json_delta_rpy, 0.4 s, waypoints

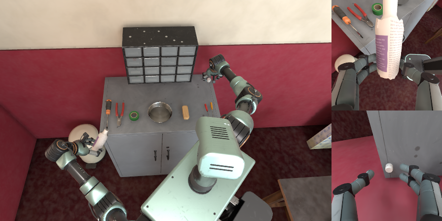R 412 -760 73, 13 -30 -95, 78 62 -9, 54, tips 0 -36 145, 12 35 147, -12 35 147. L 570 64 124, -4 -61 -79, -100 2 4, 41, tips 0 32 145, 12 -26 146, -12 -26 146. Camera 35 195 1167, 33 -43 -84, -76 -65 3

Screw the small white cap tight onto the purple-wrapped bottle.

{"right": {"position": {"x": 18.9, "y": -14.3, "z": -3.9}, "rotation": {"roll": 2.1, "pitch": -4.9, "yaw": -8.6}, "index": {"index_x": 0.0, "index_y": 0.6, "index_z": 0.0}, "middle": {"middle_x": 0.0, "middle_y": 0.1, "middle_z": 0.0}}, "left": {"position": {"x": 0.4, "y": 0.0, "z": -0.6}, "rotation": {"roll": -0.1, "pitch": 0.1, "yaw": 0.0}, "grip": 0.21, "thumb": {"thumb_x": 0.0, "thumb_y": -31.3, "thumb_z": -12.3}, "index": {"index_x": 0.0, "index_y": 25.7, "index_z": -8.9}, "middle": {"middle_x": 0.0, "middle_y": 24.8, "middle_z": -8.9}}}
